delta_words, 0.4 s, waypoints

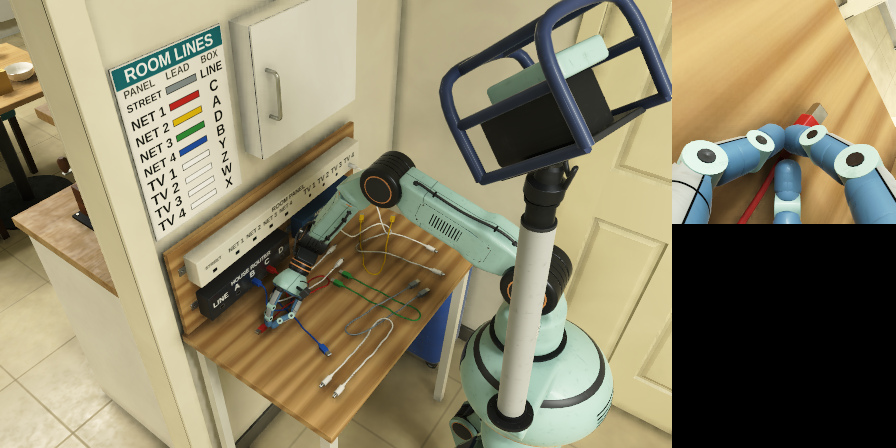R -179 1180 995, -46 64 -61, -89 -35 30, 7, tips 0 -7 148, 5 4 149, -16 12 146. Base. Camera 1200, 0 64 76, 100 1 0

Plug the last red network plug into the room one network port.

R left 1 tipaway 0 close 7t500510495i488492493m506494498 B500500500
